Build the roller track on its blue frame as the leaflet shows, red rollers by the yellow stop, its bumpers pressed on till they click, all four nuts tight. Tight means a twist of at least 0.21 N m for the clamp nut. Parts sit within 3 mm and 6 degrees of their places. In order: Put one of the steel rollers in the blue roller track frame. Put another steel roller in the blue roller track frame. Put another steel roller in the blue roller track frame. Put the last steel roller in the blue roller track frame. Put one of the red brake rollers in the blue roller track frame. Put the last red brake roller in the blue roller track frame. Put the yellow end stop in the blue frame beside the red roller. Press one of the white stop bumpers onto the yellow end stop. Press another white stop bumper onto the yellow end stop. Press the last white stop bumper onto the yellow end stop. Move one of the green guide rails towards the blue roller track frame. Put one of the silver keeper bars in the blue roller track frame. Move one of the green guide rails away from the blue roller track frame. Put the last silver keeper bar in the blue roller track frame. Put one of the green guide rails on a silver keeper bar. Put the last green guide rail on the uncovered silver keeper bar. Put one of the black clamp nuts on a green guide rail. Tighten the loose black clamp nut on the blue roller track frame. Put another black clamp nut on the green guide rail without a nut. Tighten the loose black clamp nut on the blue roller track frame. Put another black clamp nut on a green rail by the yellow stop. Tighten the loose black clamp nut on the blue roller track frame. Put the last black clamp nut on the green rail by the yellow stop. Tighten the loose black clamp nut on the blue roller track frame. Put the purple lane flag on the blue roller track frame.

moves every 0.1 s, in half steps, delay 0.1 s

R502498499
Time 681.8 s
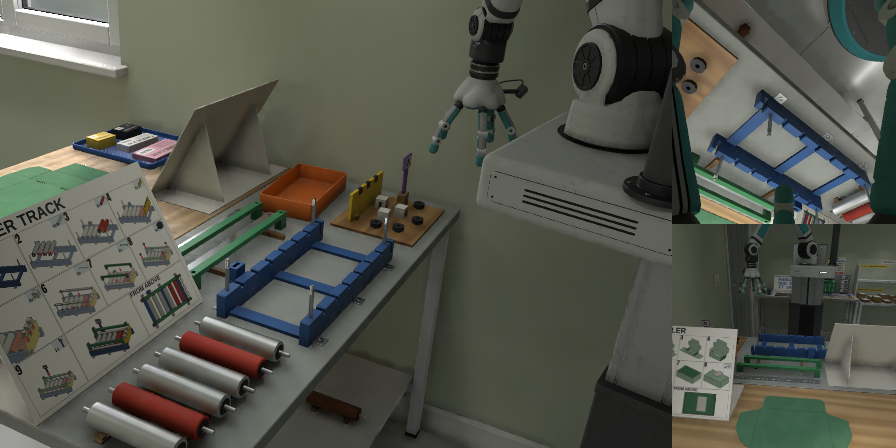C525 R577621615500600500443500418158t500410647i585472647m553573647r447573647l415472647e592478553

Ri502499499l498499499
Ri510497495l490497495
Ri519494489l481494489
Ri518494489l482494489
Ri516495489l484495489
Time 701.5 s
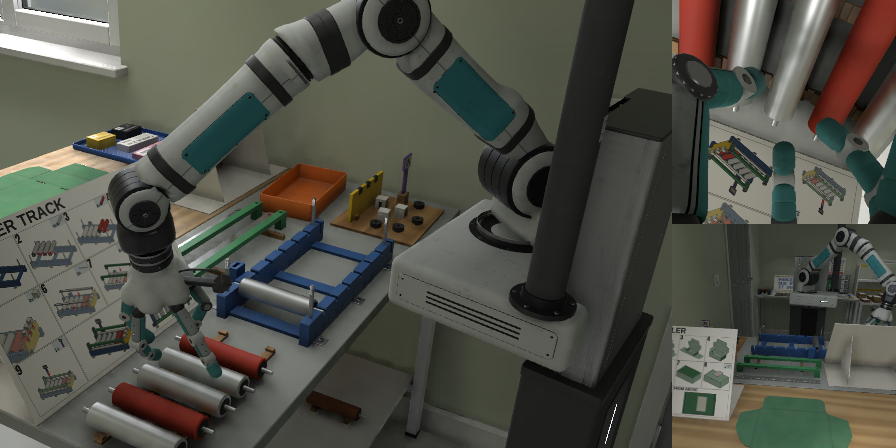C525 R444661475510598520416519448050t500467647i613463629m519527646r481527647l387464629e517538493

R449534400502430480500
R457550417502446483500
R470556442500462487500
R485548471499478493500
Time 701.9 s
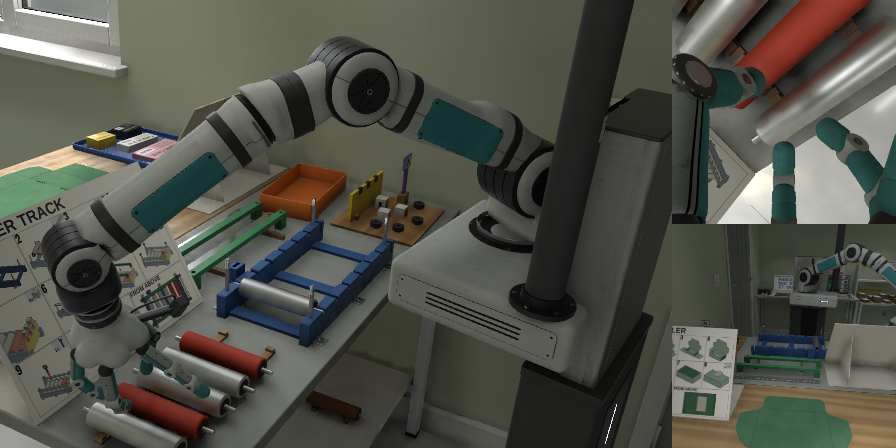C525 R434670456513595527452530418050t500467647i613463629m519527646r481527647l387464629e508558480

R496532488499488498500
R502514499498494501500
hold
hold
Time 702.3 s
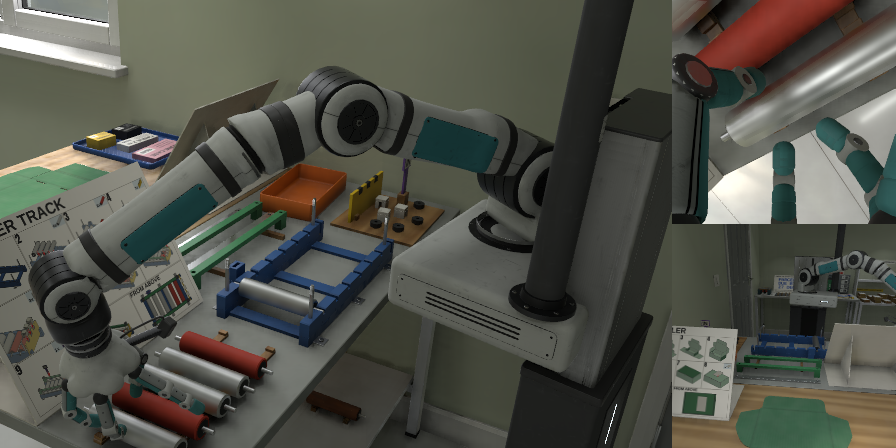C525 R433676453513595528461531413050t500467647i613463629m519527646r481527647l387464629e505567477

hold
R503498500
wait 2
R501506502
R500516503
R502524503
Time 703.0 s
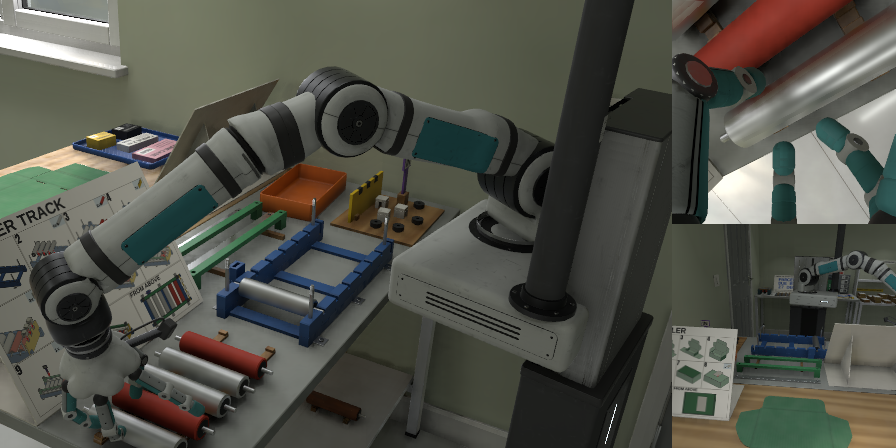C525 R433678454513595528460531414050t500467647i613463629m519527646r481527647l387464629e505567477

R502528503
R503526500
R503520500
R503508500500500500500
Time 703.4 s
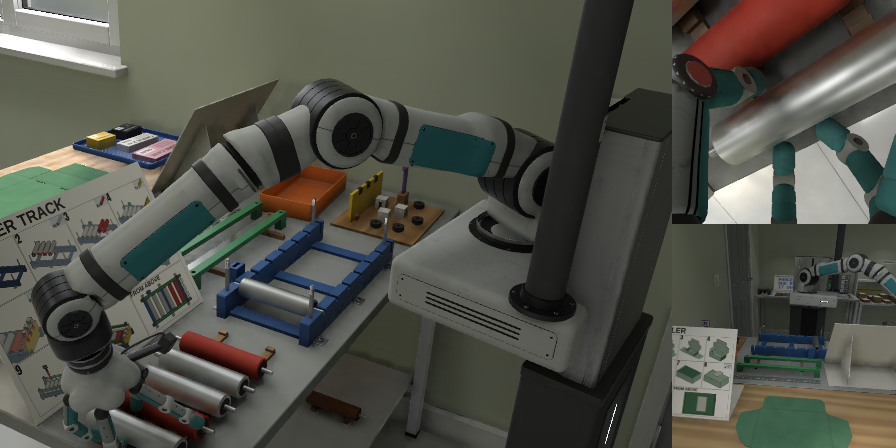C525 R433684454513595528460531414050t500467647i613463629m519527646r481527647l387464629e503571476

hold
hold
Rt500504500m498497500r501498501
Rt500506500m497496500r502497501
Rt500506500r502497501
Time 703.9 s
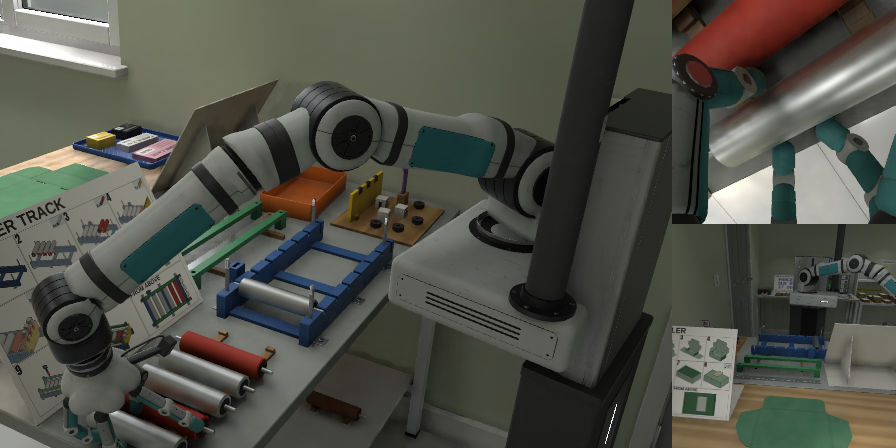C525 R432684454513595528460531414048t500468647i613463629m519526647r481525646l387464629e503572476

Rt500506500m497496500r503497500
Rt500501500m497496500r501500500
Rt500503499m500499500r501499500
Rt500514493i497501503m494490495r507490495l503500502
Rt500526485i495502505m488482488r513481488l505501505
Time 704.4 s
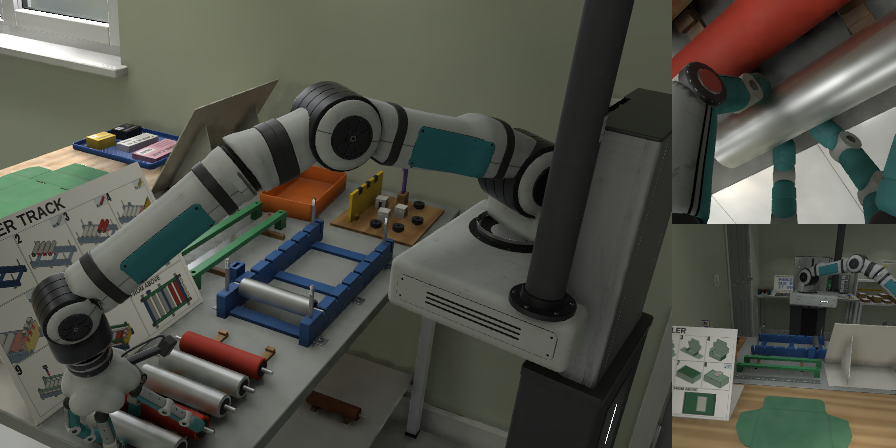C525 R433684454513595528460531414040t500472648i613463629m516523647r484523647l387464629e503572476

Rt500532479i494502505m484476483r517476483l506501505
Ri493502506r514476484l506502505
Ri494502505m489477486r511477486l506502505
Ri494502505r510476486l506502505
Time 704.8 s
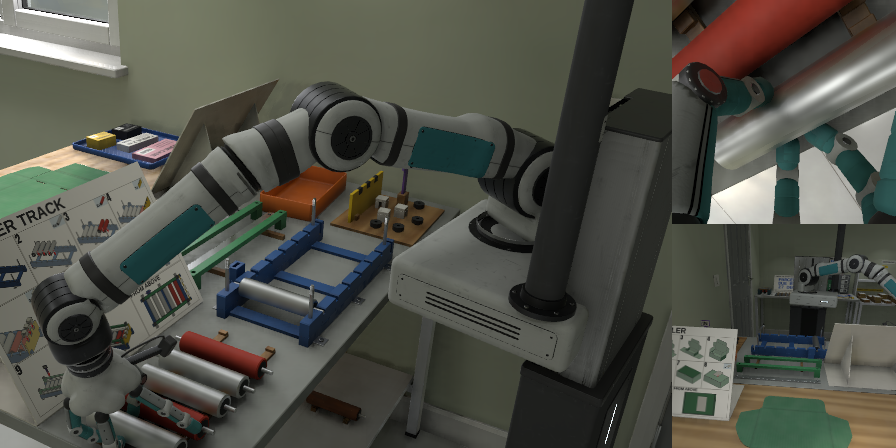C525 R433684454513595528460531414033t500475646i607465635m512521645r488521645l393465634e503572476

Rm491477486l506502504
Rr509476486l506502504
hold
Ri506498495m491476486l493498494
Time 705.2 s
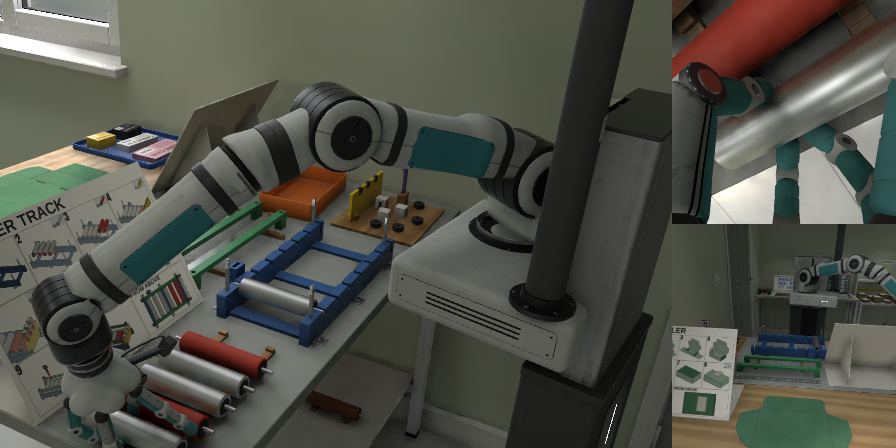C525 R433684454513595528460531414033t500475646i601467639m512521645r488521645l401468640e503572476

hold
Ri506498495l491497493
Rt500531480i506498495l492497493
Ri506498495
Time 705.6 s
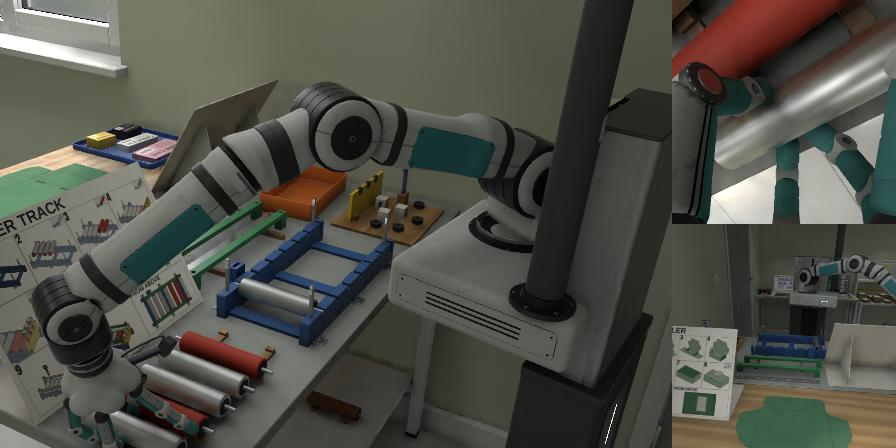C525 R433684454513595528460531414033t500475646i603466637m512521645r488521645l394466635e503572476

Ri506498495
Ri506498495
hold
hold
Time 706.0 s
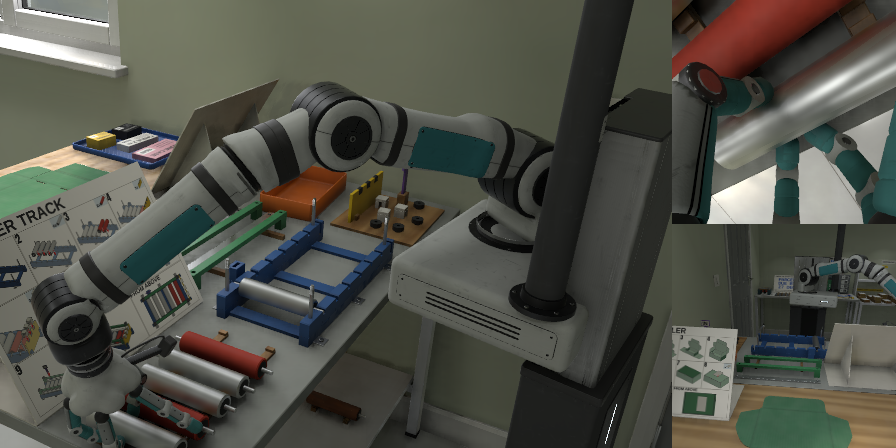C525 R433684454513595528460531414033t500475646i610464632m512521645r488521645l389464630e503572476

hold
R503484500
R503470500
R503454500500502500500
R504442502500504500500
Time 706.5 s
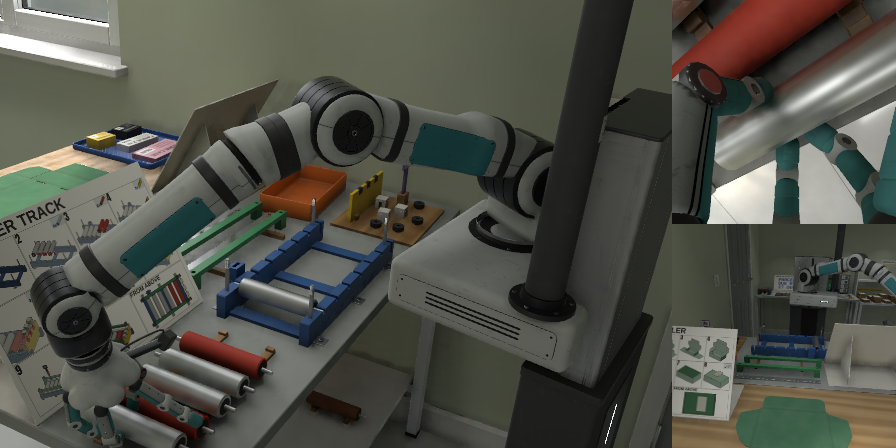C525 R433681454513595528460531414033t500475646i610464632m512521645r488521645l389464630e504570476

R509428511500512503500
R516418523499520508500
R529418546499530511500
R544424565497540512500
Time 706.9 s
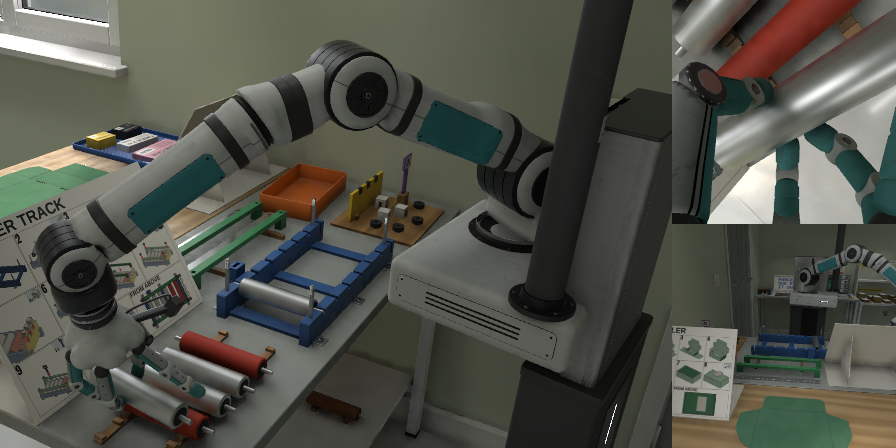C525 R434668456512596527452529417033t500475646i610464632m512521645r488521645l389464630e507559479

R549440578497548515500
R552454582495554517500
R550468580495560517500
R547476572494562515500
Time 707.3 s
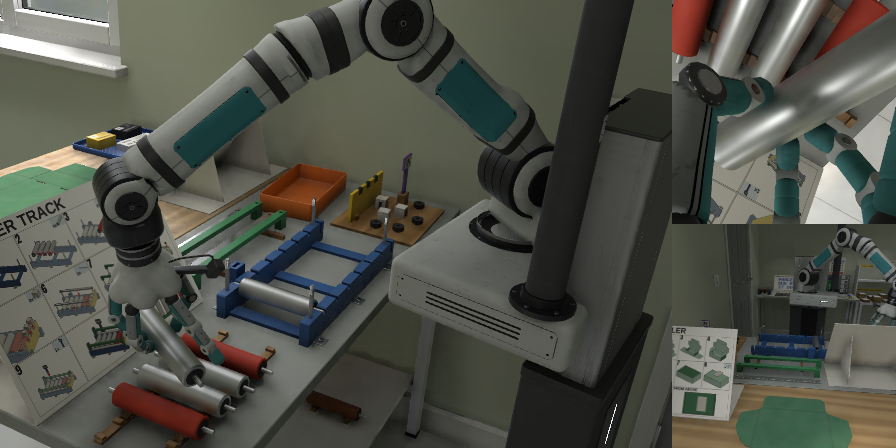C525 R444655474509598519420518442033t500475646i610464632m512521645r488521645l389464630e517538491

R544484565494560512500
R540488560494560512500
R537490557494560512500
R536490556491562512500
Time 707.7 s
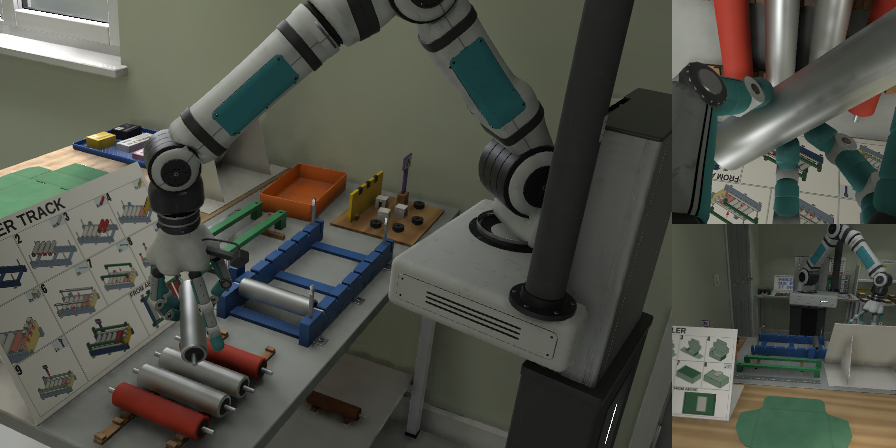C525 R453652488505599511402507483033t500475646i610464632m511521645r488521645l389464630e526528500

R535492554492562509500
R534494552491562507500
R532494551489560506500
R532494551489560506500
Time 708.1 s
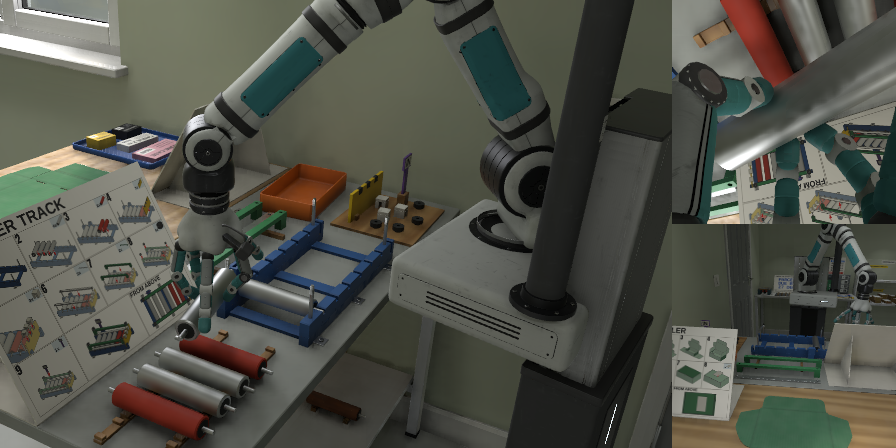C525 R459651499501600502404501529033t500475646i610464632m511521645r488521645l389464630e534522507

R532496551489560506500
R534496552490562503500
R534496552488562501500
R534498552486560501500
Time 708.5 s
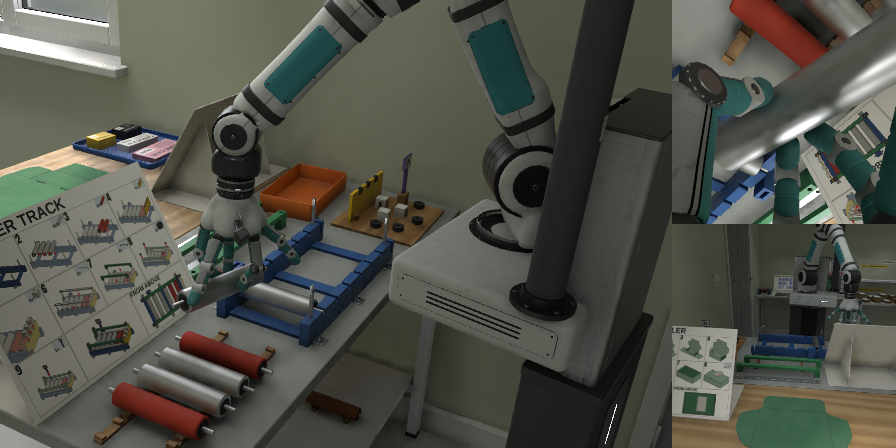C525 R465651510498600494427502569033t500475646i610464632m511521645r488521645l389464630e540518513

R536498556487560500500
R539496559486562498500
R540496560485560497500
R542498566485560497500
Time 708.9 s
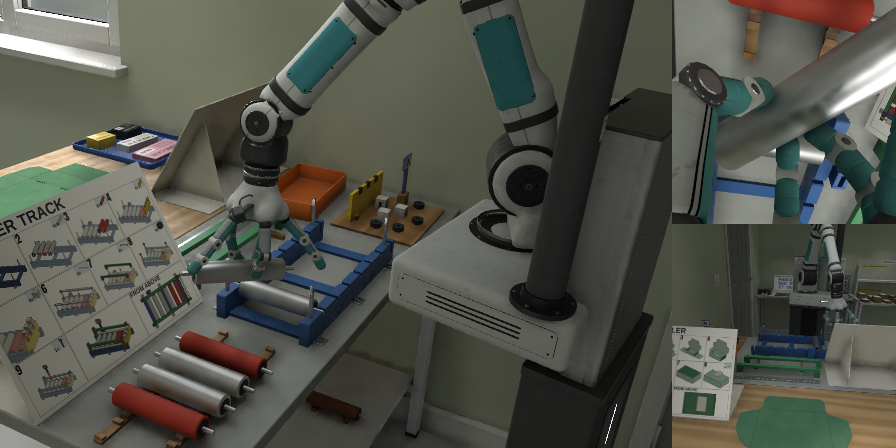C525 R473651522494599485466512593033t500475646i610464632m511521645r488521645l389464630e546516519

R548498574485560494500
R553498583485560494500
R556500591485554494500
R560508593487548493500
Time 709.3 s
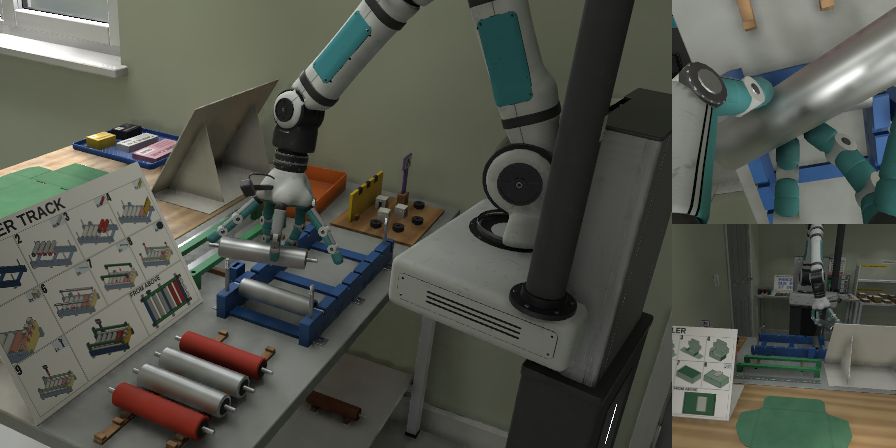C525 R481651536490597478504522597033t500475646i610464632m511521645r488521645l389464630e551514525

R557526588488540491500
R549546578489532493500
R531568549495520497500
R515578519499510498500
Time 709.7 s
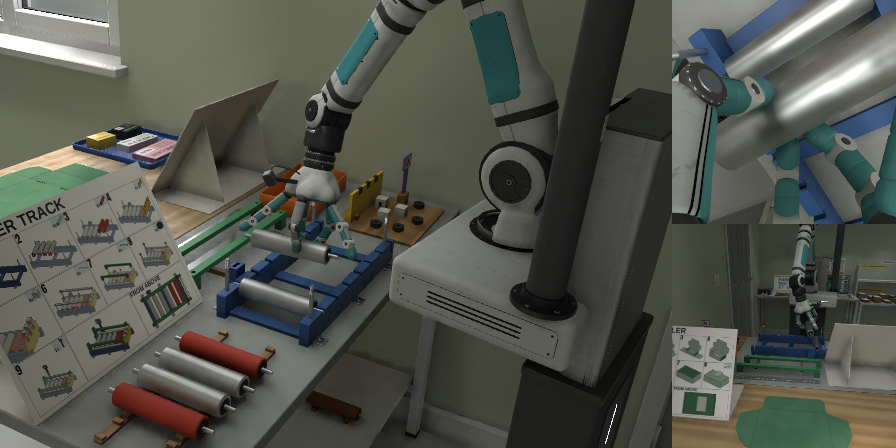C525 R492656554487595472535531588033t500475646i610464632m511521645r489521645l389464630e550516535

R504564502
R502540499
R502516499
hold
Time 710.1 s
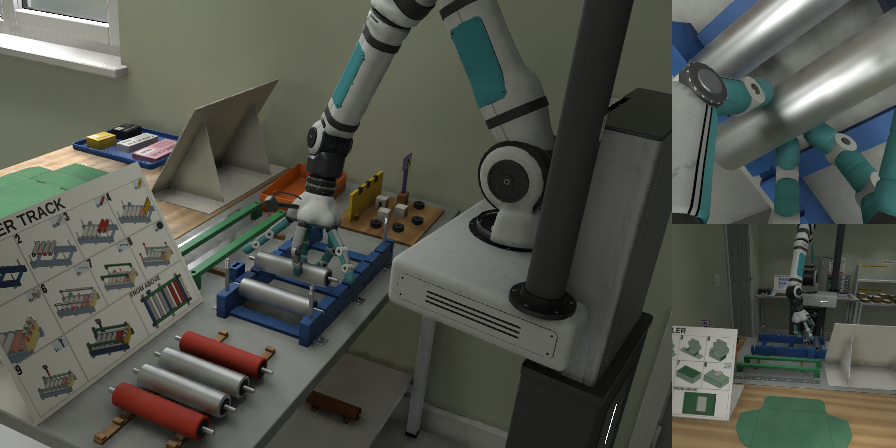C525 R493671557487595472540531586033t500475646i610464632m511521645r489521645l389464630e542522543

R503498500
hold
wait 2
R502502499501502502500
R504508499504502505500
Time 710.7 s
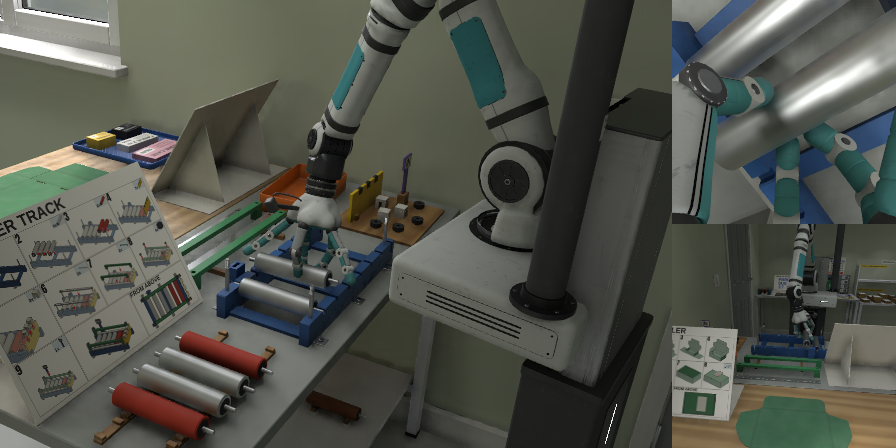C525 R493671557487595472540531587033t500475646i610464632m511521645r489521645l389464630e541523544

R504516499
R503520500501500504500
R500522500
R503522500
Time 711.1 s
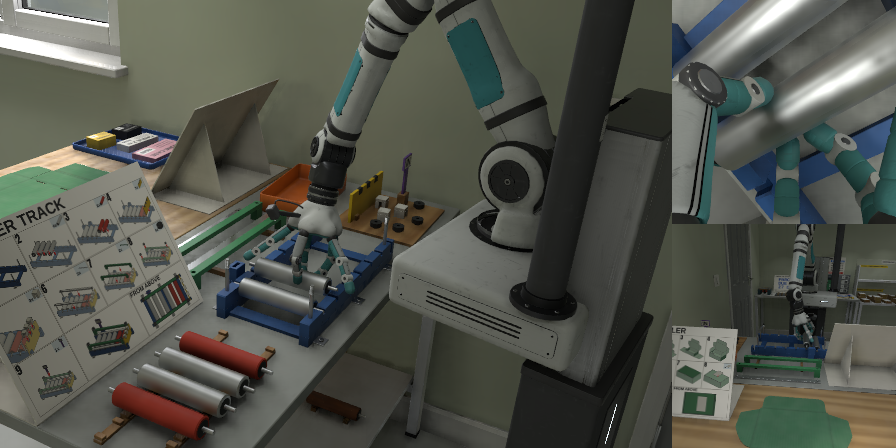C525 R493675557484595473539531587033t500475646i610464632m511521645r489521645l389464630e540524545

R503518500
R503514500
hold
R503500500
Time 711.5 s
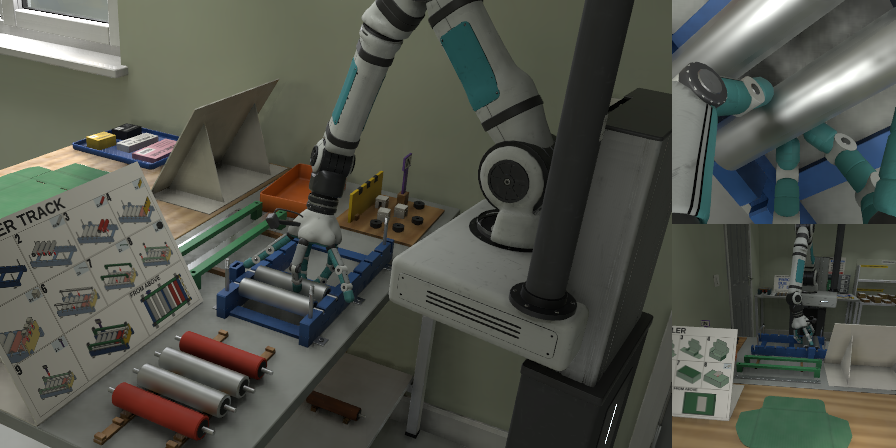C525 R493679557484595473539531587033t500475646i610464632m511521645r489521645l389464630e537527547

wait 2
R502498499t500524486i504499496m492483490r508483490
Rt500509496i502500499m498493497r502493497
Rt500499500i499500500m501500500r499500500
Ri499500501m501500500
Rm501500500r499500500
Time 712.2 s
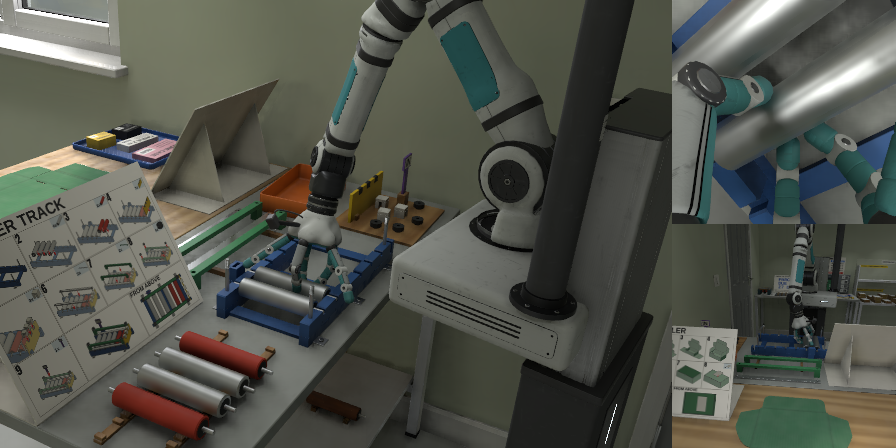C525 R493679556484595474539531587034t500474646i611464630m511522645r488522645l389464630e537527547

R503498500t500500499m501500500r499500500
R503486500t500498500m502502500r498502500
R503470500
R502446499t500498500r498502500
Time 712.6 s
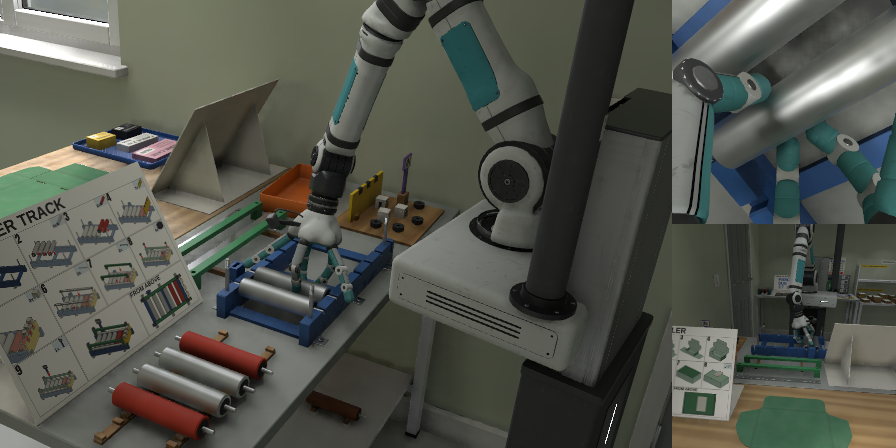C525 R493679557484595474539531587038t500472646i611464631m512523645r487523645l389464630e537526547

R497430492i501500500m502501500r498501500
R479428463503500498500t500499500i501500499m503501501r497501501l499500500
R460438427506500495500t500499500i502500498m504501501r497501501
R444460399509500493500r497501501l499500500
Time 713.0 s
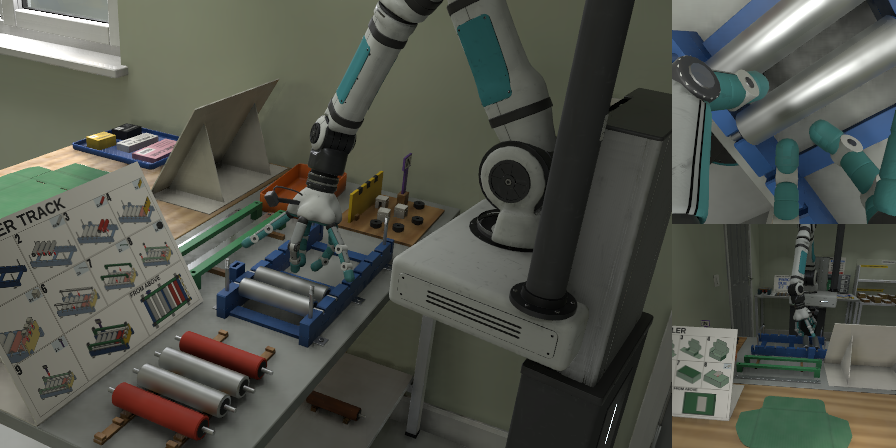C525 R491666553484595475540530587043t500470646i611464631m515525645r485525645l388463629e545519538

R435480388514500492500i503499497
R434494384517500489500
R433498382519500488500
R433502382521500488500i503499497
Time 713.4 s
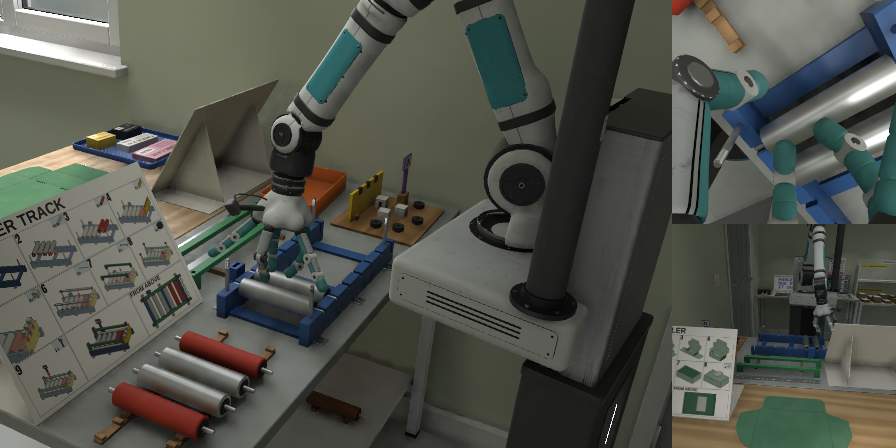C525 R478660530491598485541517590046t500469646i610464632m518525646r482525646l387463629e543517524

R434506384521502488500i503499497m501500500
R436516387518502491500
R440528392514502492500
R451544412509502495500
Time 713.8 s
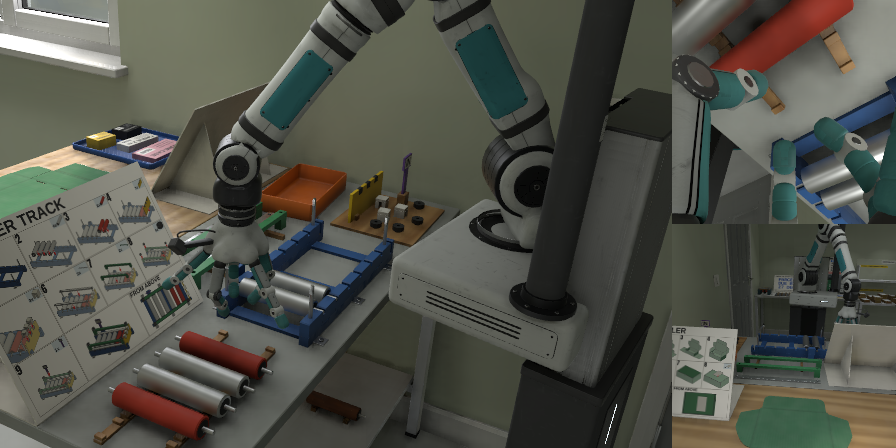C525 R466662509499600500542501591046t500469646i611464631m518525646r482526646l387463629e531523511

R465556436506500498500
R483550465
R494534487500500500500
R502516499
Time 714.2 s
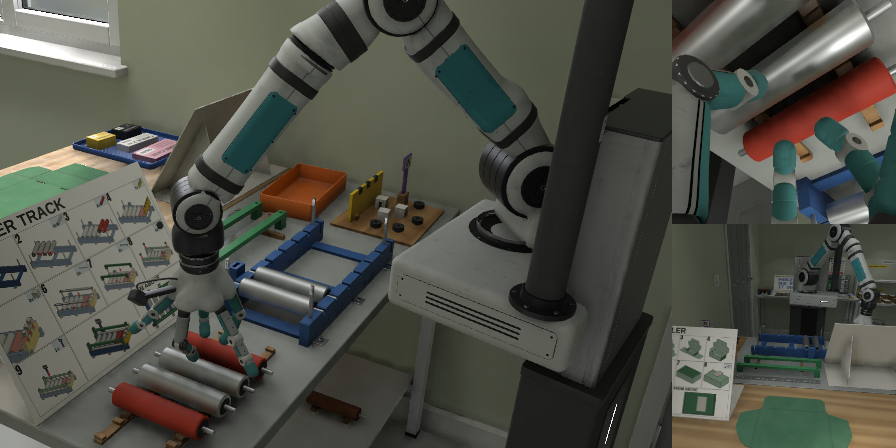C525 R456673491503600507542492590046t500469646i611464631m518525646r482526646l387463629e519533501

hold
hold
hold
hold
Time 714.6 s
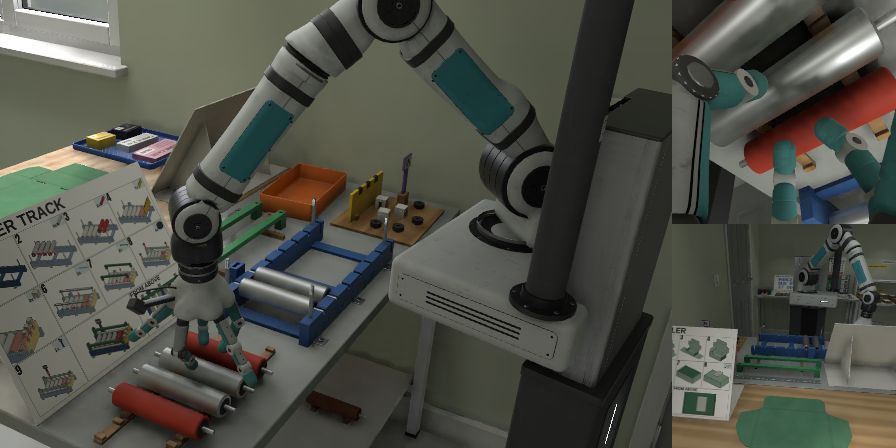C525 R456675490503600507542492590046t500469646i611464631m518525646r482526646l387463629e518535501

Ri502499498
Rt500505499i501500499m498497499r502496499l501500501
Rt500501500m500500501r500499500l500500499
Rt500503499i501500499m498498499r501497499l501500500
Rt500498501i503499497m500500501r500501501l499500499
Rl496499496
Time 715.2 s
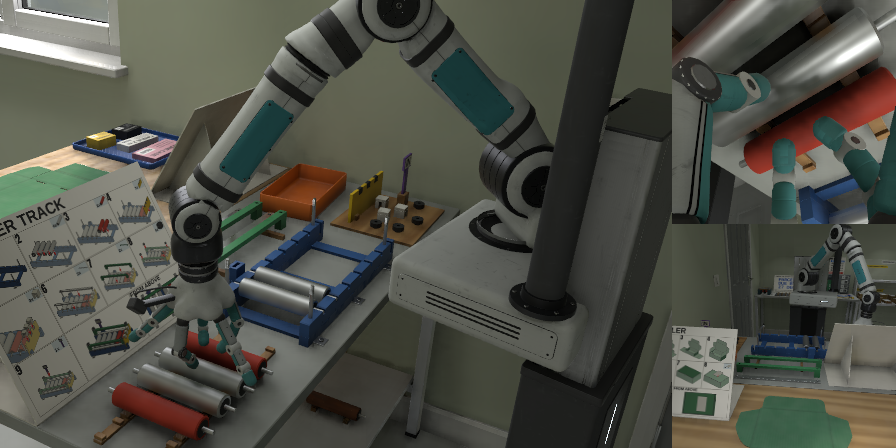C525 R456675491503600507542492590043t500471646i611464631m518524646r483524646l388464630e518535501

R501506502i503499497l496499496
R501514502
R503524500l497499497
R503528500l498499498
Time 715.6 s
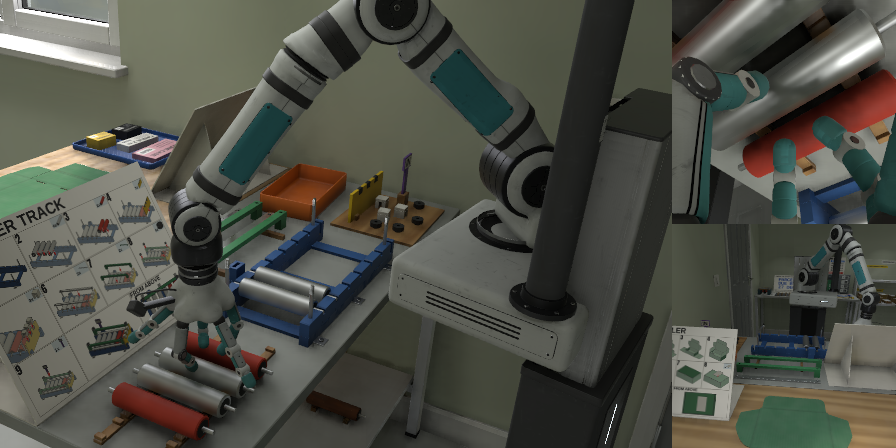C525 R456677491503600507542492590044t500470647i612464630m518524647r483525647l389464631e517536501

R503526500
R503518500l497499497
R503508500
R503502500
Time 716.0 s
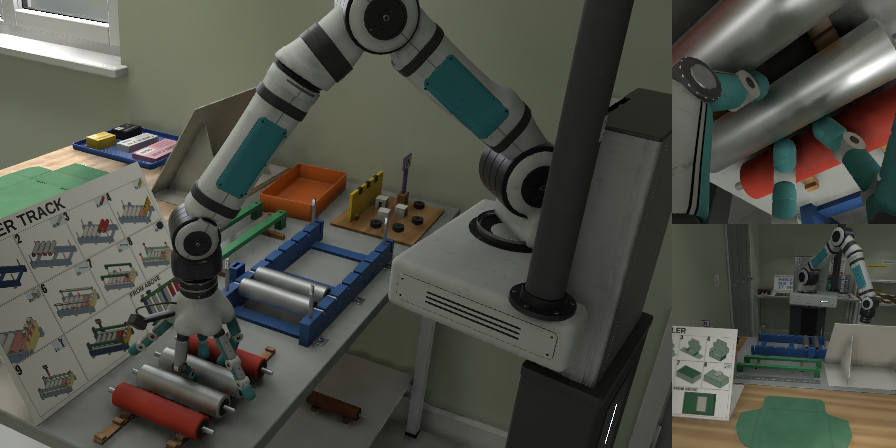C525 R456683491503600507542492590044t500470647i612464630m518524647r483525647l389464631e514539500

hold
hold
Rt500501501i501499499m499498500r501498500l498500498
Rt500504501m497495500r503495500
Rt500505500
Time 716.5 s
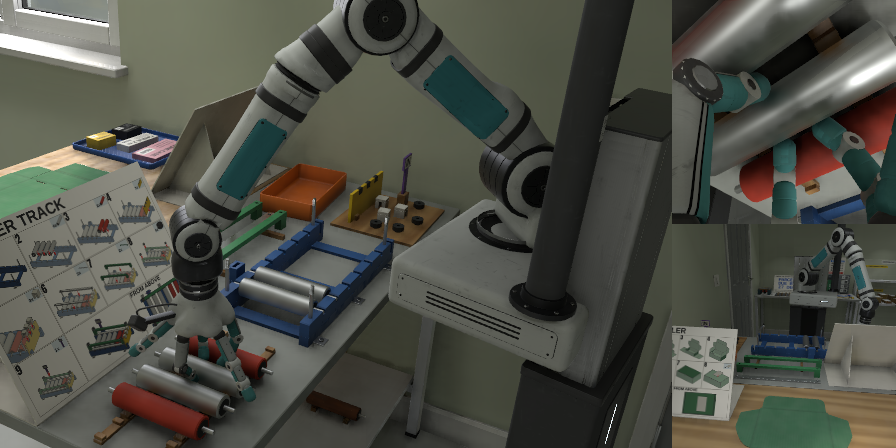C525 R456683491503600507542492590043t500471646i612464630m517524647r483524647l389464631e514539500

Rt500501500i501500499m499499500r503495500
Rt500512494i499501501m493491495r506491495l499499499
Rt500524486i496501503m487482488r512482488l501500501
Rt500533478i494502505m483475482r517476482l504501504
Ri494502505m486477484r514477483l507502506
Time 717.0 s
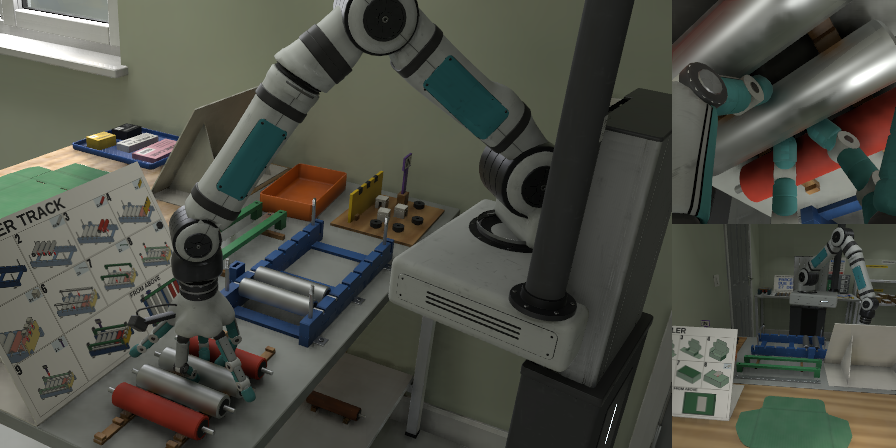C525 R456683491503600507542492590035t500474647i610464632m513521646r486521646l390464632e514539500

Ri496502504m488477485r512477485l507502506
Rt500531480i497501502m490476486r510477486l506502505
hold
Ri498501502r509476486l503501502
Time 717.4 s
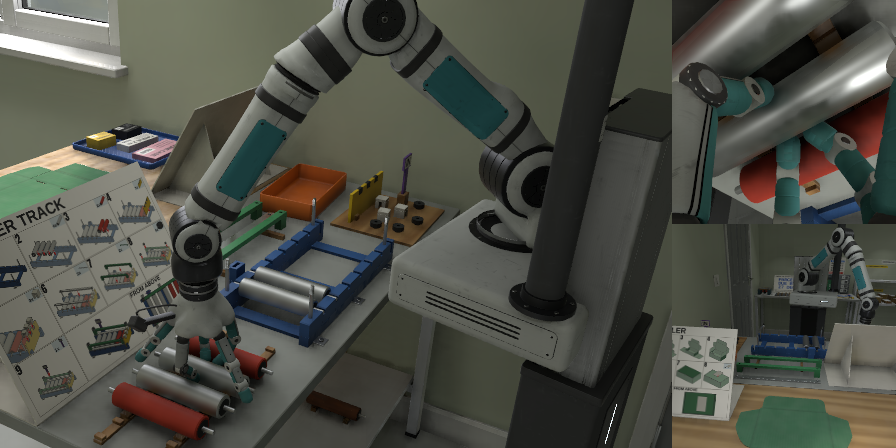C525 R456683491503600507542492590032t500475646i602467639m511521645r489521645l396466637e514539500

Ri496501503m491475486
Ri506498495l494498495
Ri506498495l494498495
Ri506498495
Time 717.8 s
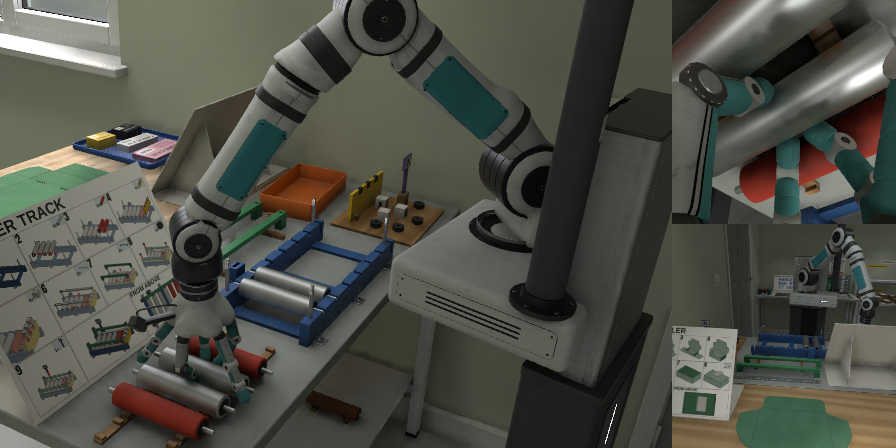C525 R456683491503600507542492590032t500475646i601467639m512521645r489521645l401468640e514539500

Ri506498495l494498495
hold
Ri506498495l493498495
Ri506498495
Ri506498495l494498495
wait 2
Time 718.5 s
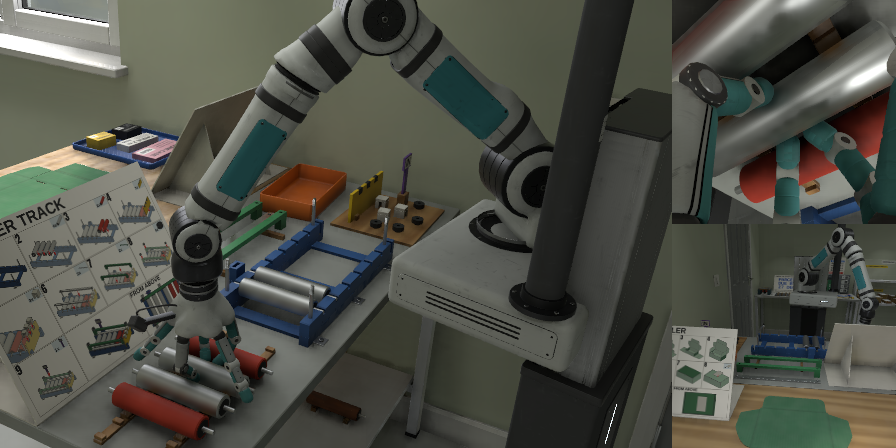C525 R456683491503600507542492590032t500475646i605466636m512521645r489521645l395466636e514539500

R503486500
R503472500
R503456500
R501444502
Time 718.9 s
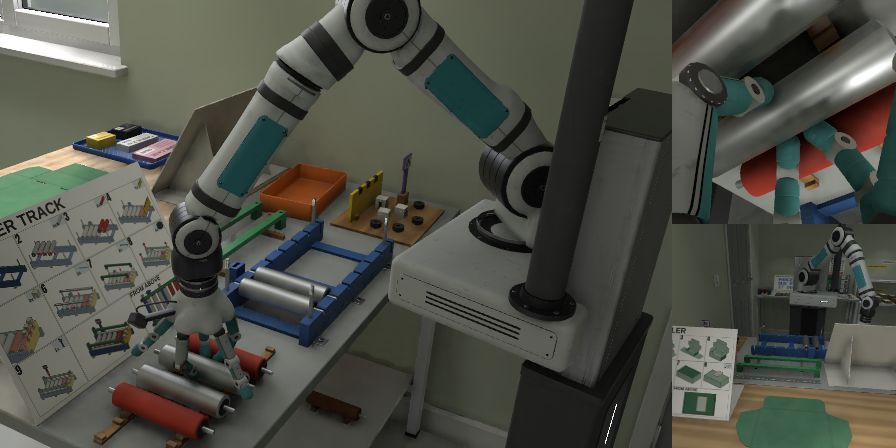C525 R456681491503600507542492590032t500475646i607465634m512520645r489521645l396466637e515538500

R501430502
R502420503
R510412515
R519410534498500501500
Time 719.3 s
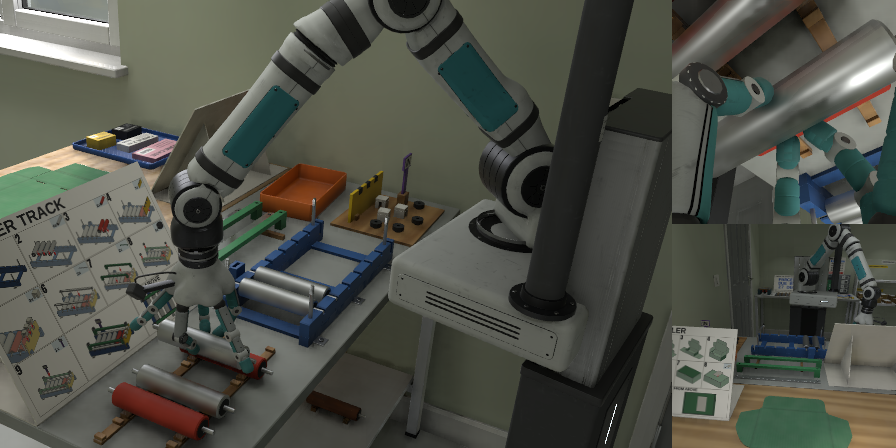C525 R456667491503600507542492590032t500475646i607465634m512520645r489520645l396466637e523530502

R531428559
R542452582496500501500
R547474595496500501500
R550484598494500502500
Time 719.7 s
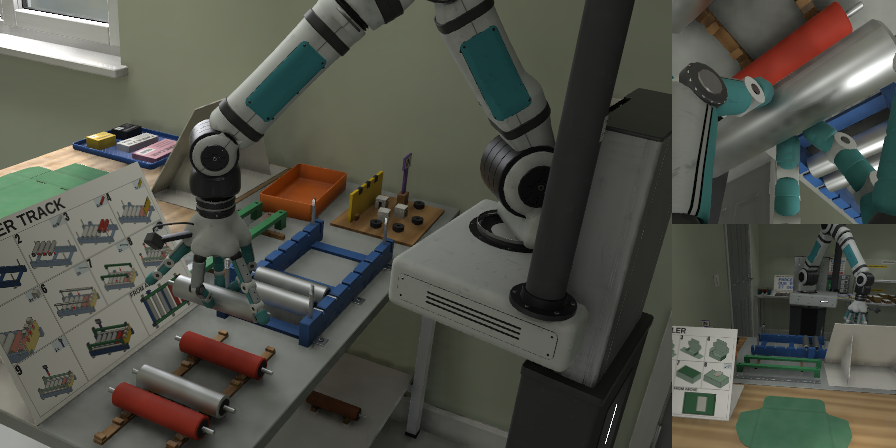C525 R462653503502600505542495591032t500475646i608465634m512520645r489520645l396466637e535521509

R551492597494500502500
R550494598492500503500
R550498598492500503500
R550498598492500503500
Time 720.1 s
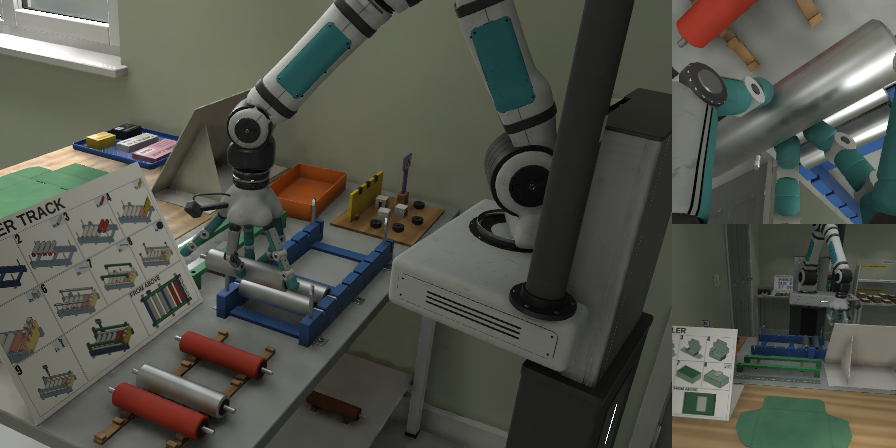C525 R471651524500600499542501591032t500475646i608465634m511520645r489520645l396466637e544516518

R551502597492500503500
R550504598494500505500
R550510598494500505500
R548518597494500502500
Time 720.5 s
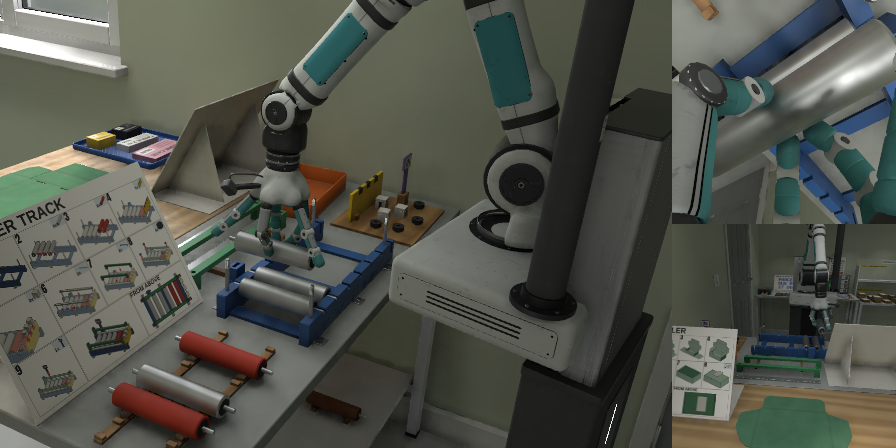C525 R480651542497600493542507591032t500475646i608465634m511520645r489520645l396466637e549515526

R547530592494500502500
R544542585
R536554568498500501500
R524562547
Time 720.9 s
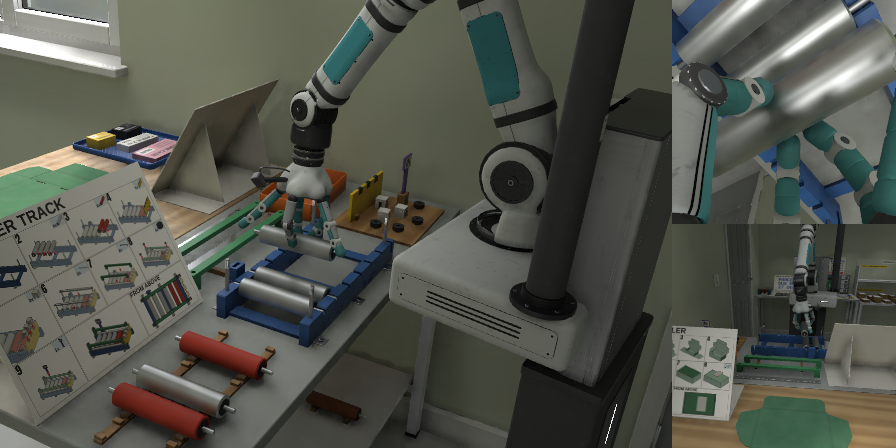C525 R489657563495599488542513590032t500475646i608465634m511520645r489520645l396466637e548517536

R514552524500500500500
R507534509
R504514502
hold
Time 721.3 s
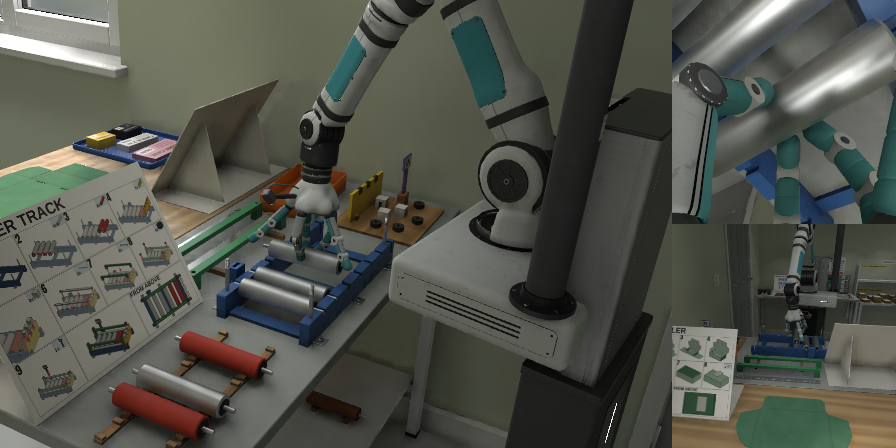C525 R494669572495599487542514590032t500475646i608465634m511520645r490520645l396466637e542523544

hold
hold
hold
R503508500501502502500
